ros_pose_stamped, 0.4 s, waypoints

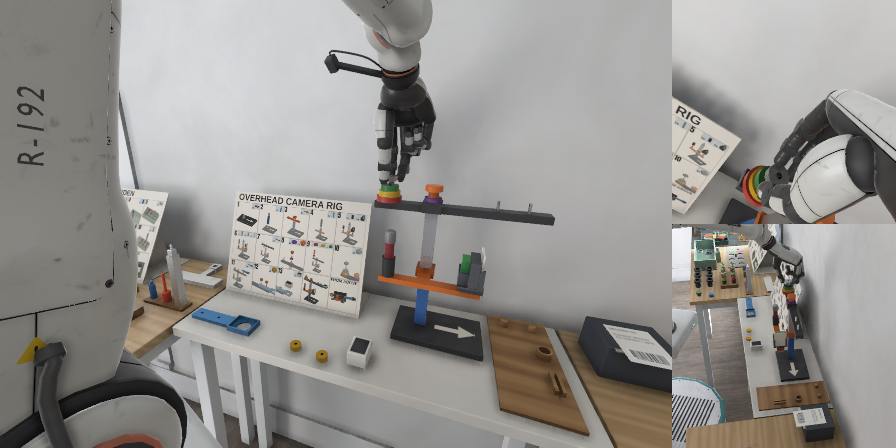R 657 127 382, 1 1 -100, 95 32 1, 21, tips 31 43 177, 26 90 178, 2 80 177, -14 59 88, -31 57 80. Camera 74 -211 481, 72 62 -31, 65 -76 1
pose: {position: {x: 0.6573, y: 0.1265, z: 0.3823}, orientation: {x: 0.584, y: 0.812, z: 0.006, w: 0.003}}
gripper: {position: 0.0210}
thumb: {thumb_x: 0.0306, thumb_y: 0.0431, thumb_z: 0.1766}
index: {index_x: 0.0260, index_y: 0.0904, index_z: 0.1782}
middle: {middle_x: 0.0021, middle_y: 0.0804, middle_z: 0.1774}
ring: {ring_x: -0.0142, ring_y: 0.0591, ring_z: 0.0882}
little: {little_x: -0.0306, little_y: 0.0574, little_z: 0.0799}

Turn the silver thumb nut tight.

pose: {position: {x: 0.6571, y: 0.1273, z: 0.3823}, orientation: {x: 0.590, y: 0.808, z: 0.002, w: 0.006}}
gripper: {position: 0.0306}
thumb: {thumb_x: 0.0168, thumb_y: 0.0382, thumb_z: 0.1765}
index: {index_x: 0.0398, index_y: 0.0862, index_z: 0.1781}
middle: {middle_x: 0.0106, middle_y: 0.0928, middle_z: 0.1777}
ring: {ring_x: -0.0142, ring_y: 0.0591, ring_z: 0.0883}
little: {little_x: -0.0304, little_y: 0.0575, little_z: 0.0794}
